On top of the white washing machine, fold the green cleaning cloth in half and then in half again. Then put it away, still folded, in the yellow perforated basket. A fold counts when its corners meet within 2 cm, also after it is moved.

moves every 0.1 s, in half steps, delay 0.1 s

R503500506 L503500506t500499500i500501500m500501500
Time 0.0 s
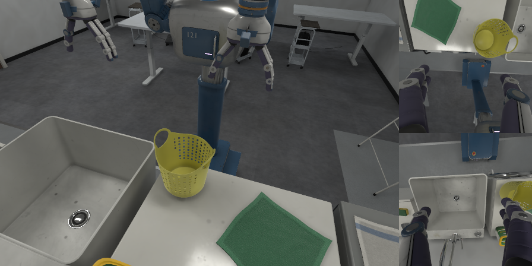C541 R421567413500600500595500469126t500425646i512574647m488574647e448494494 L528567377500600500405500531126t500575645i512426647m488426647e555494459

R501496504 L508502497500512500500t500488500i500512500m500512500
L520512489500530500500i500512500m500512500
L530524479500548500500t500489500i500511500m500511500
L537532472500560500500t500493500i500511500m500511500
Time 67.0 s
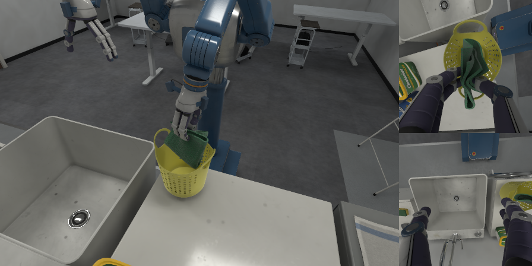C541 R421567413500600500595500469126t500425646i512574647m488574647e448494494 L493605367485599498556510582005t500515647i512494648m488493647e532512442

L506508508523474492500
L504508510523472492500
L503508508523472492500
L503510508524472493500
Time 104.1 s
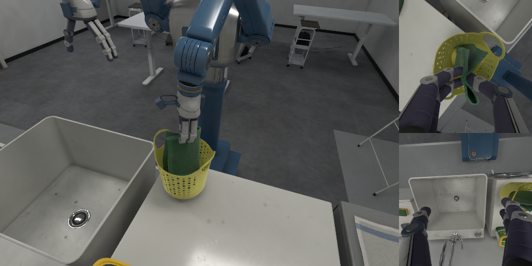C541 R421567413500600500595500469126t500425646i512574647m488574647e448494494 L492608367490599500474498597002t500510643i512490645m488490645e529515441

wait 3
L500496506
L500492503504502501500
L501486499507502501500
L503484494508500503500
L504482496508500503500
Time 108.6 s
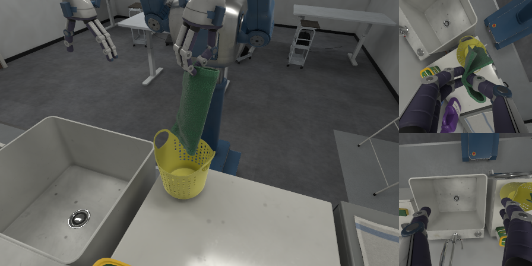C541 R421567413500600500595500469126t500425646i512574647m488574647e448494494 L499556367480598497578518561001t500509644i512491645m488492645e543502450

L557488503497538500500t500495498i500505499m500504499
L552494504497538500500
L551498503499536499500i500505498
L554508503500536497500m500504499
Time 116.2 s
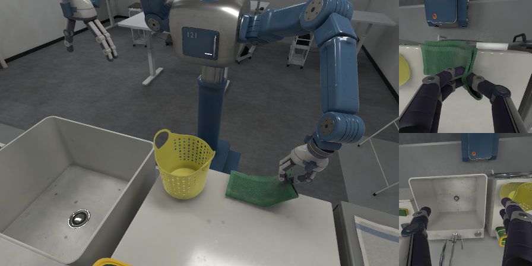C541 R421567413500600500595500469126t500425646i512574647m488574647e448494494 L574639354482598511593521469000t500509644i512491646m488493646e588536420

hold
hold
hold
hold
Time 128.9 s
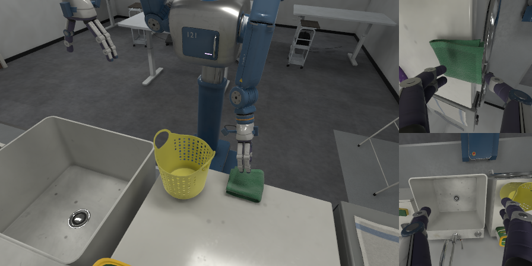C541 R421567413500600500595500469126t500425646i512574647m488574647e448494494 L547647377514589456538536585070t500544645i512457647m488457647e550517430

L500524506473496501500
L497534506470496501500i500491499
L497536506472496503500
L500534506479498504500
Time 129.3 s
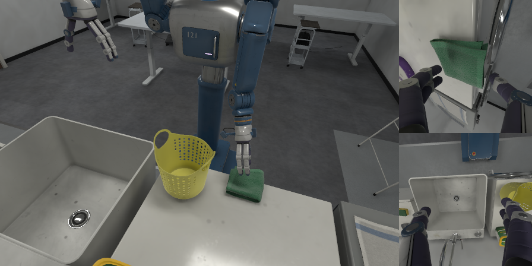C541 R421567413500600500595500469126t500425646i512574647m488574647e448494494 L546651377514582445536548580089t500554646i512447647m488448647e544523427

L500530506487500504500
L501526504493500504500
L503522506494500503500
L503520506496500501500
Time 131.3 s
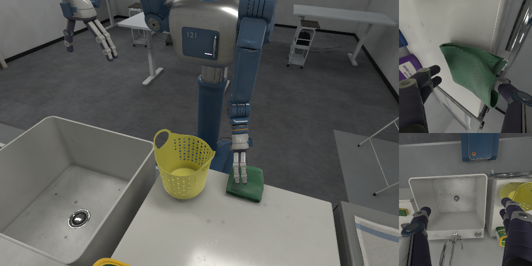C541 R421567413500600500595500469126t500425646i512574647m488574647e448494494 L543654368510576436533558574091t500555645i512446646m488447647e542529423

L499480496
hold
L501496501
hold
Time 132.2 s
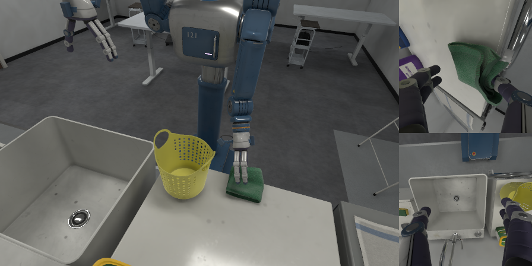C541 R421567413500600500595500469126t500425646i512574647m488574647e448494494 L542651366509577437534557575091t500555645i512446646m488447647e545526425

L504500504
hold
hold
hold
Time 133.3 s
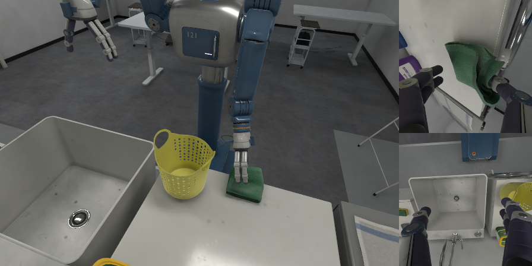C541 R421567413500600500595500469126t500425646i512574647m488574647e448494494 L543652367509579439534555576080t500548645i512451646m488450647e545526424

L504502507506500500500t500499500i500505500m500505500
L504502507t500498500i500505500m500505500
L504500507503500500500t500497500i500505500m500505500
L504502507504500499500t500496500i500505500m500505500
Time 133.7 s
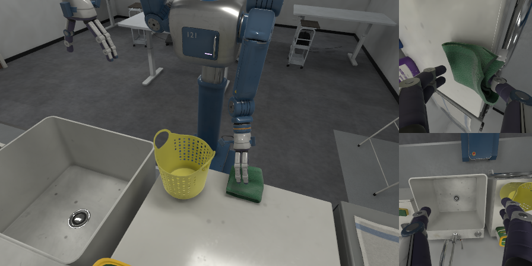C541 R421567413500600500595500469126t500425646i512574647m488574647e448494494 L543652368509581442534553578074t500548645i512457646m488455647e547525424

L504502507506500500500t500496500i500505500m500505500
L504502507t500495500i500505500m500505500
L504502507504502499500t500495500i500505500m500505500
L506502508504502499500t500495500i500505500m500505500
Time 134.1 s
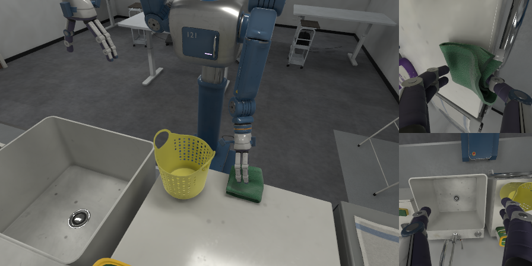C541 R421567413500600500595500469126t500425646i512574647m488574647e448494494 L544653368509582444534550579064t500543645i512463646m488461647e548525424

L506502508504500499500t500495500i500505500m500505500
L506502508504500499500t500495500i500505500m500505500
L504502507506500500500t500495500i500505500m500505500
L504502507t500495500i500505500m500505500
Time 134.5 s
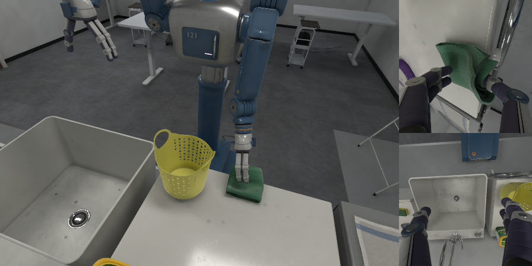C541 R421567413500600500595500469126t500425646i512574647m488574647e448494494 L544653369509584447535548581054t500538646i512468646m488466647e549525424

L506502508503500500500t500495500i500505500m500506500
L506502511506500500500t500495500i500505500m500506500
L506502511506500500500t500495500i500505500m500506500
L506502511506500500500t500495500i500505500m500506500
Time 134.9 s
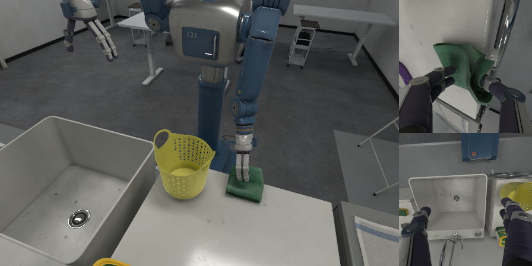C541 R421567413500600500595500469126t500425646i512574647m488574647e448494494 L545654370508586450535544582041t500532646i512475646m488473647e551525424

L507504513506500500500t500495500i500505500m500506500
L507504513507500499500t500495500i500505500m500506500
L507504513508500497500t500495500i500505500m500506500
L507504513510500499500t500495500i500505500m500506500
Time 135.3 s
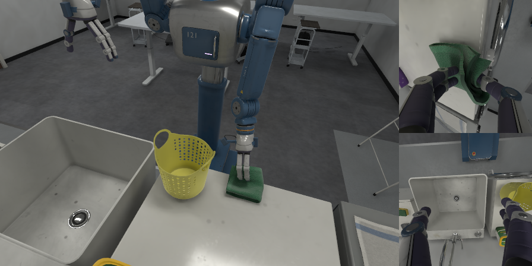C541 R421567413500600500595500469126t500425646i512574647m488574647e448494494 L545655371508588454535541584028t500526646i512480646m488480647e552524424

L507504513510500499500t500495500i500505500m500506500
L506504514510500499500t500495500i500505500m500506500
L506504517508500500500t500495500i500505500m500506500
L506506517508500500500t500494500i500505500m500506500
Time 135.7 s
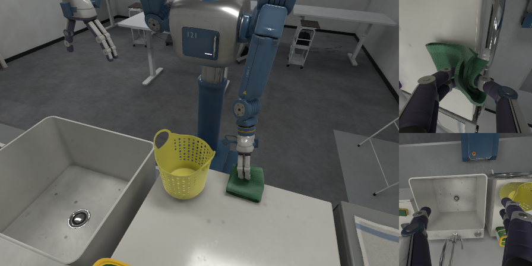C541 R421567413500600500595500469126t500425646i512574647m488574647e448494494 L546655372509591461536534587017t500520646i512486647m488486647e554524424

L507506516507500499500t500494500i500505500m500507499
L507504516504500499500t500494500i500506500m500507499
Lt500493499i500507499m500508499
Lt500498499i500508499m500508499
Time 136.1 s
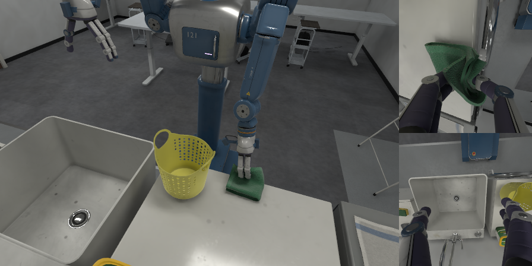C541 R421567413500600500595500469126t500425646i512574647m488574647e448494494 L546655373509593465536529589010t500516647i512489648m488490648e555524424

L506504514500500500500i500508498m500504498
Li500509499
Lt500493498i500505498m500506498
Lt500489496i500507496m500510496
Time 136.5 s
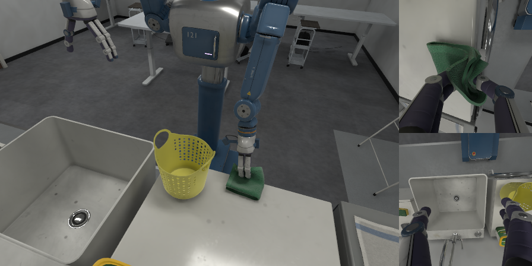C541 R421567413500600500595500469126t500425646i512574647m488574647e448494494 L546655373509594466536529589009t500518647i512493648m488492648e555524424

Lt500485494i500510494m500513495
L504506513t500484494
Lm500512495
L504504513
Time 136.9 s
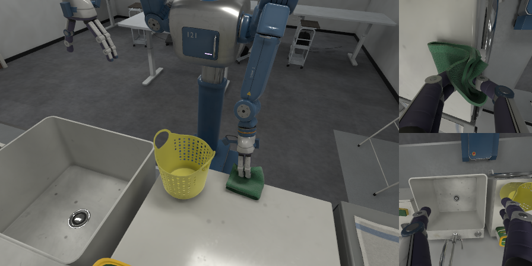C541 R421567413500600500595500469126t500425646i512574647m488574647e448494494 L546655373509594466536529589006t500516646i512493647m488493648e555524423

hold
hold
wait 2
L504496507503500500500
L503486500506502500500
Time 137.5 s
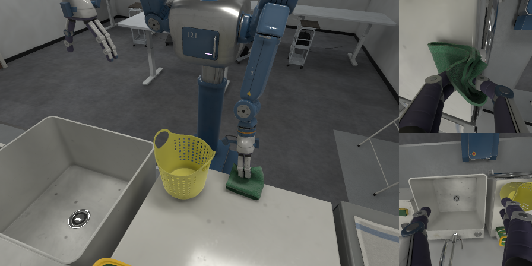C541 R421567413500600500595500469126t500425646i512574647m488574647e448494494 L546655373509594466536529589006t500516646i512493647m488493648e555524424

L500474492507502501500
L500466489508502500500
L496452484510504501500
L496444484511506503500
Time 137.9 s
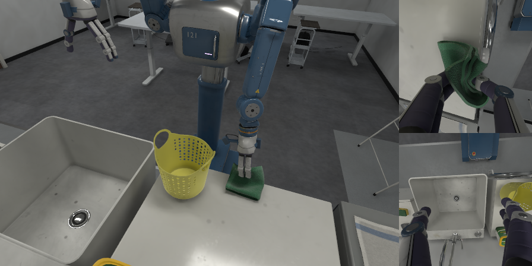C541 R421567412500600500595500469126t500425646i512574647m488574647e448494494 L545650369508595471537525590006t500516646i512493647m488493648e556521425

L493432482511508506500
L492424483510508507500
L489410483511510509500
L489402489511512509500
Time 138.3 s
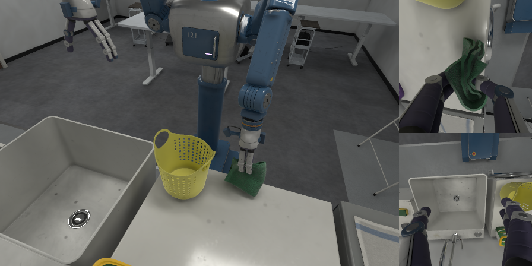C541 R421567412500600500595500469126t500425646i512574647m488574647e448494494 L542636364503597478541519589006t500516646i512493647m488493648e560515430

L486398491507512507500
L487398496506512506500
L484398499504512504500
L479398499503512506500
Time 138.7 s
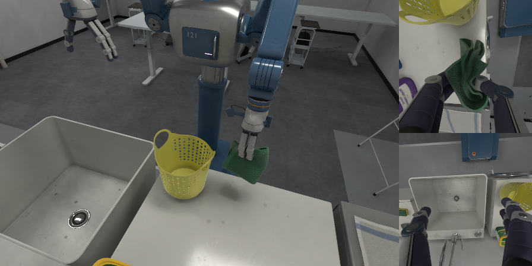C541 R421567413500600500595500469126t500425646i512574647m488574647e448494494 L539616361496599483547517587006t500516646i512493647m488494648e563507437

L472402500503512506500
L462406501503514506500
L450414507500516506500
L442426510500516506500
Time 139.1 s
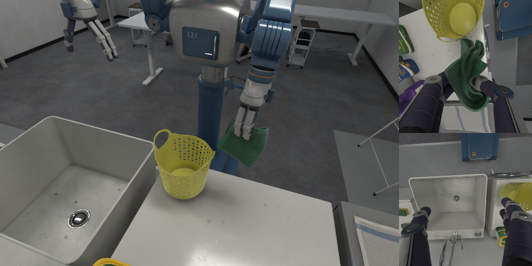C541 R421567413500600500595500469126t500425646i512574647m488574647e448494494 L532595361491599486555517582005t500516646i512493647m488494648e562502444

L431444513500516506500
L426464511500516506500
L426482508499516504500
L426494508499514504500
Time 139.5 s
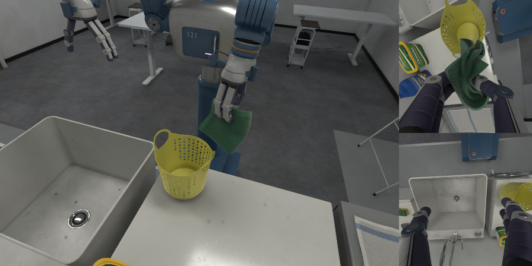C541 R421567413500600500595500469126t500425646i512574647m488574647e448494494 L518583362486598487563519575005t500516646i512493647m488494648e552500449

L431498507499512504500
L435498508499512504500
L442498510497512503500
L450500513497510503500
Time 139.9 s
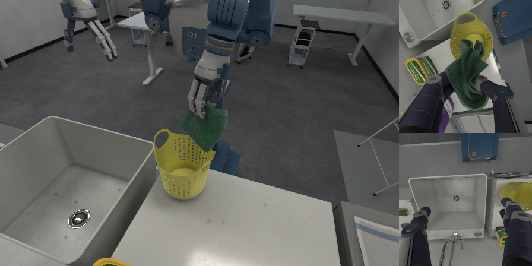C541 R421567412500600500595500469126t500425646i512574647m488574647e448494494 L503583363483598487569521569005t500516646i512493647m488494648e542502449

L460508514499508504500
L472516517499504504500
L482524516
L489524514497502503500
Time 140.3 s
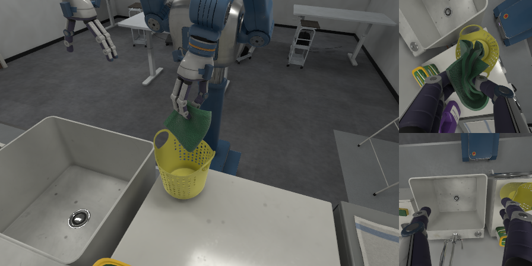C541 R421567413500600500595500469126t500425646i512574647m488574647e448494494 L494585365480597487572523565005t500516646i512493647m488494648e536504450

L494522511
L497516511
hold
hold
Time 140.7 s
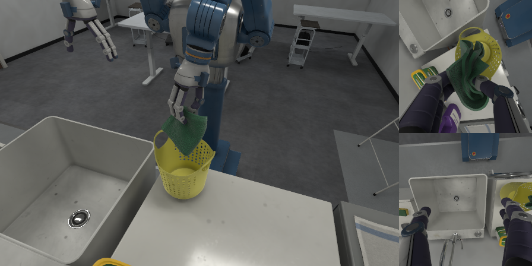C541 R421567413500600500595500469126t500425646i512574647m488574647e448494494 L492590366479597486572525564005t500516646i512493647m488494648e534505451

L500498506
hold
hold
hold
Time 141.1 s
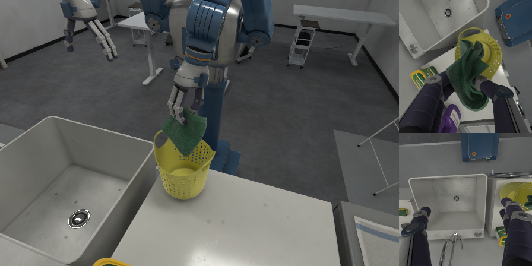C541 R421567413500600500595500469126t500425646i512574647m488574647e448494494 L492590366479597486572525564005t500516646i512493647m488494648e533505451

hold
hold
hold
hold
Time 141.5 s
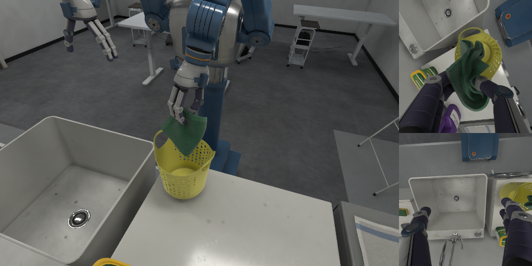C541 R421567413500600500595500469126t500425646i512574647m488574647e448494494 L492590366479597486572525564005t500516646i512493647m488494648e533505451

hold
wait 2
L500500506
L501510504499500501500
L501520504499498501500
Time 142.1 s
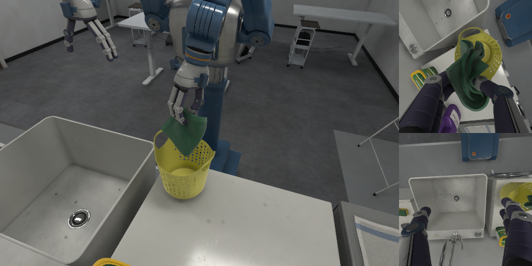C541 R421567413500600500595500469126t500425646i512574647m488574647e448494494 L492591366479597486572525564005t500516646i512493647m488494648e533505451

L500530503496496501500
L497538503496496501500
L497544503494496503500
L499548501494496503500
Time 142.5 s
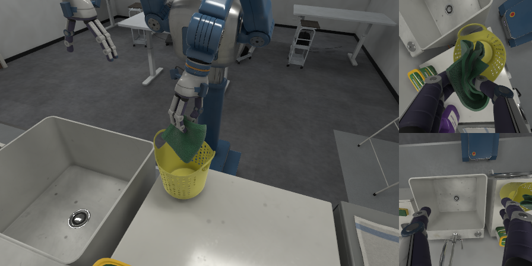C541 R421567413500600500595500469126t500425646i512574647m488574647e448494494 L492596365479596483570527566005t500516646i512493647m488494648e532506450

L500554503494494503500
L499558501494494503500
L497562503492494503500
L496564504493494504500
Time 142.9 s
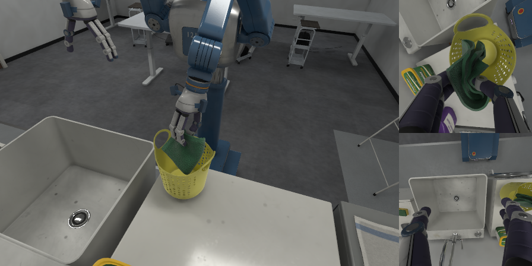C541 R421567413500600500595500469126t500425646i512574647m488574647e448494494 L492610364478595478566531568005t500515646i512493647m488493648e530509448

L497564506493494504500
L497564506493494504500
L497562508494494503500
L497560508496494504500
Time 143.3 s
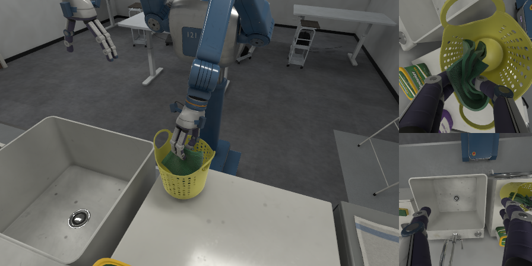C541 R421567413500600500595500469126t500425646i512574647m488574647e448494494 L491624364477593472562536570005t500515646i512493647m488493648e526514444

L499554510497496503500
L501552510
L503548511501502499500
L503544511506502497500
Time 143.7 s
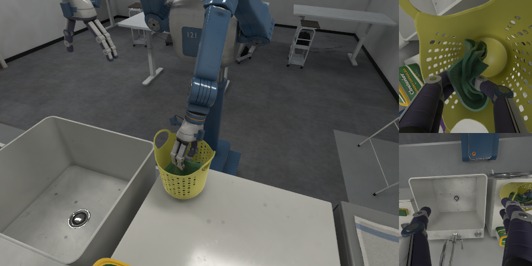C541 R421567413500600500595500469126t500425646i512574647m488574647e448494494 L491636364478593470560537571005t500515646i512493647m488493648e524520440

L506538514510504496500
L507534516513506493500
L510530516516508490500
L511526514517508489500
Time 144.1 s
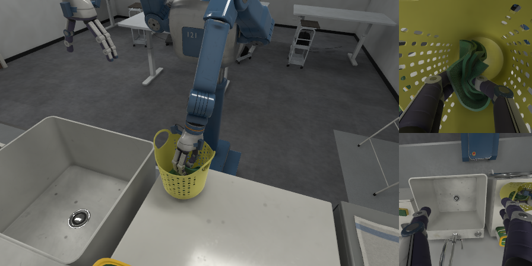C541 R421567413500600500595500469126t500425646i512574647m488574647e448494494 L492644365481596478564529571005t500515646i512493647m488493648e524526435

L511522511517506489500
L510518510514506489500
L506514511514506489500
L504510510511506492500
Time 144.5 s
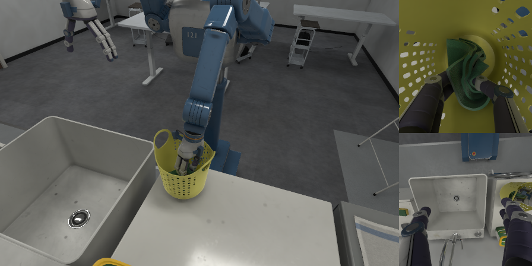C541 R421567413500600500595500469126t500425646i512574647m488574647e448494494 L494649366488599489569516571005t500516646i512493647m488493648e525532430

L503506508507504496500
hold
hold
hold
hold
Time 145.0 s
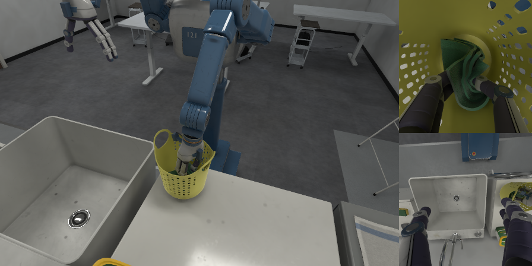C541 R421567413500600500595500469126t500425646i512574647m488574647e448494494 L495651367492600494571510570005t500516646i512493647m488494648e525535429

hold
L499496507
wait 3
L499498507506502497500
L500496508510502493500
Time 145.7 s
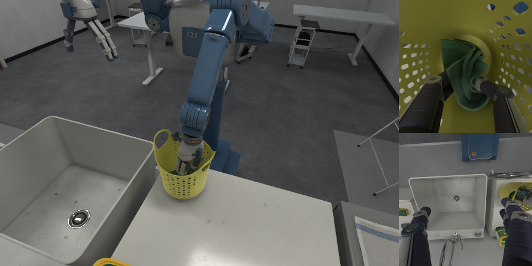C541 R421567413500600500595500469126t500425646i512574647m488574647e448494494 L495650367492600494571510570005t500516646i512493647m488494648e525534429

L503496508513502490500
L504496510513504490500
L503496511513504490500
L501496510513502490500
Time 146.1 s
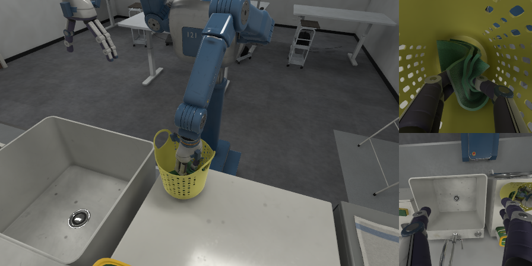C541 R421567412500600500595500469126t500425646i512574647m488574647e448494494 L496650368498600502572499569005t500516647i512493647m488494648e524538427

L501496510514502492500
L504496510513502493500
L503496508507502496500
hold
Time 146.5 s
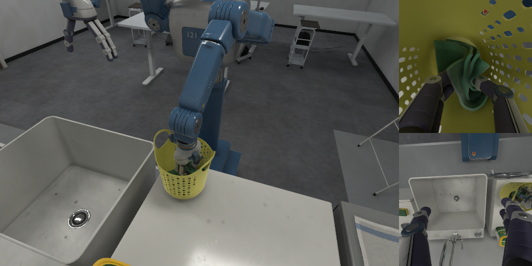C541 R421567413500600500595500469126t500425646i512574647m488574647e448494494 L496650369505599512573488568005t500516647i512493647m488494647e524543425

L500498508500502500500
L500498508
L500496506499500501500
L497490503492498508500
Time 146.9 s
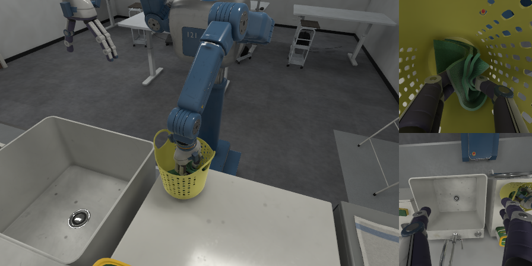C541 R421567413500600500595500469126t500425646i512574647m488574647e448494494 L496650369506599513573487567005t500516647i512493647m488494647e524543425

L493482501483496517500
L490474499476494521500
L490470499475492523500
L490470499475490523500
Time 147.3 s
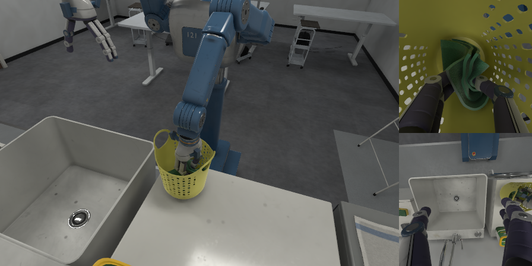C541 R421567412500600501595500469126t500425646i512574647m488574647e448494494 L495647368496600502571501570005t500516646i512493647m488494648e525535428

L490468499476486524500
L490470499477486523500
L490470501480484520500
L492474503484480516500
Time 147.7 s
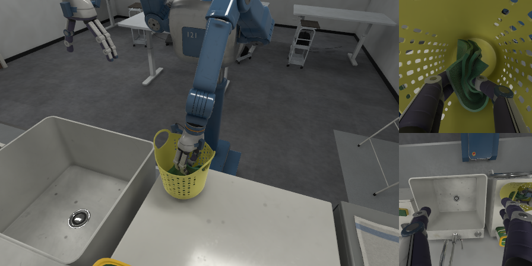C541 R421567413500600501595500469126t500425646i512574647m488574647e448494494 L493641366482597483562525574005t500515646i512493647m488493648e525526434

L492478503490478510500
L492490503494480506500
L492502503497486503500
L496506504500492503500
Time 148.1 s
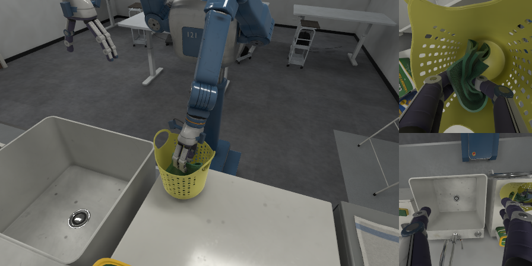C541 R421567413500600500595500469126t500425646i512574647m488574647e448494494 L491637364478593472549536580005t500515646i512493647m488493648e524522438

hold
hold
hold
hold
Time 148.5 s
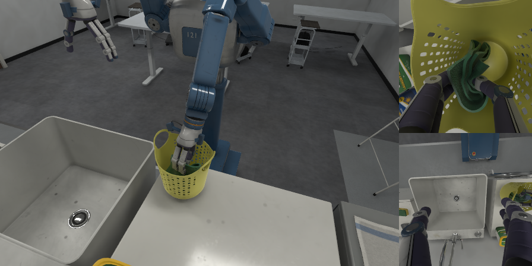C541 R421567412500600500595500469126t500425646i512574647m488574647e448494494 L491638363479593471546536581005t500515646i512493647m488493648e523523438

hold
L501504513506508497500
L506512514514514492500
L510516516520518489500
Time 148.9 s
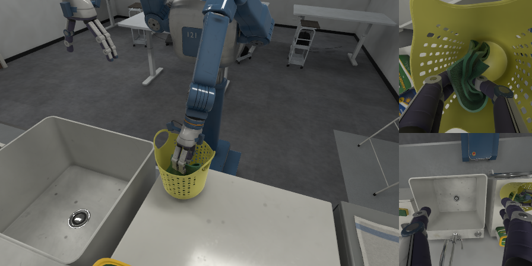C541 R421567413500600500595500469126t500425646i512574647m488574647e448494494 L491639364479594472547535581005t500515646i512493647m488493648e523524437

L513518516523520486500
L513516516524520484500
L513516516525520483500
L511516517524518482500
